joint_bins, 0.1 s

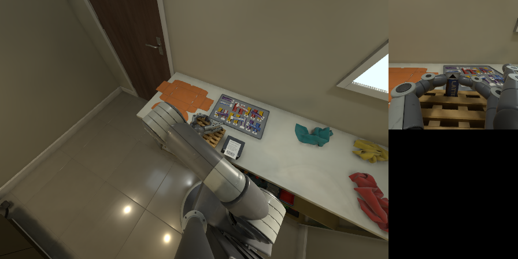R joints -76 63 -10 117 113 -96 119, 497 314 942, 98 -21 -1, -21 -98 1, 23, tips 0 -25 158, 30 113 166, 0 21 160, -30 113 166. Torso joints 806. Base. Camera 1 184 1658, 45 21 -87, 41 -91 0

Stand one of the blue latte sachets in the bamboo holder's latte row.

127 124 128 132 128 128 128 48 128 127 128 128 128 128 128 129 128 128 128 128 128 128 128 128
